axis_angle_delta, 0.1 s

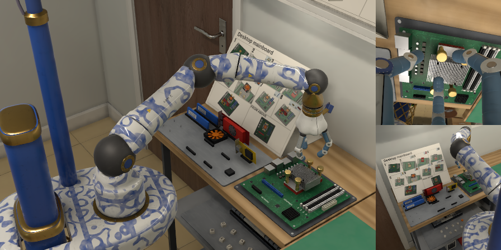R 650 -25 99, 3 1 -100, -10 -99 -1, 48, tips 0 -32 147, 27 15 147, -28 16 147. Base. Camera -156 -1246 1212, 27 77 -57, 94 -35 -4

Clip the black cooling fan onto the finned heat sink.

position: -1.2 1.9 0.6; rotation: 0.18 -0.75 0.64 7.9; gripper: 7.6; thumb: 0.0 -1.4 0.0; index: 1.3 0.8 0.0; middle: -1.3 0.7 0.0
